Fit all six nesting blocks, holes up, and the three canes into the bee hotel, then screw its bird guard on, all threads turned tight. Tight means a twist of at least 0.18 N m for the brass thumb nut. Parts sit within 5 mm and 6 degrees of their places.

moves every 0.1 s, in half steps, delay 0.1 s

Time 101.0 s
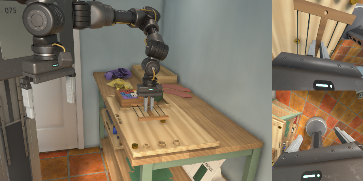C519 R448566398500600500444500417110e424478344 L517621527500600500402500479015e513518579

L475496623
L475498620500498500500
L475498620e380500574
L477498619500496500500
L475498620
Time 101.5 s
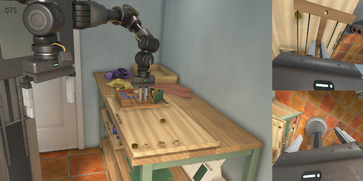C519 R448565398500600500444500417110e424478344 L511620557500600499403500477015e486517602

L475496620
L475496620502498499500
L477496619e417488522
L477498619e430492517
L476504614501498502500e445496509
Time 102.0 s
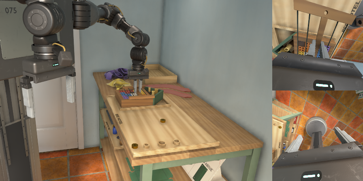C519 R448565398500600500444500417110e424478344 L505619586500600499403500475015e461515611

L479510603
L485520578
L490524550502498499500
L497518521
L499508506
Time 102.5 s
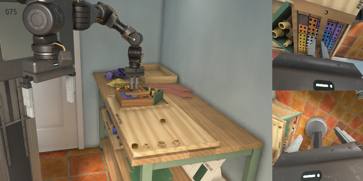C519 R448565398500600500444500417110e424478344 L500622609500600499403500474015e453515613

hold
hold
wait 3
L499498498
hold
L499498498
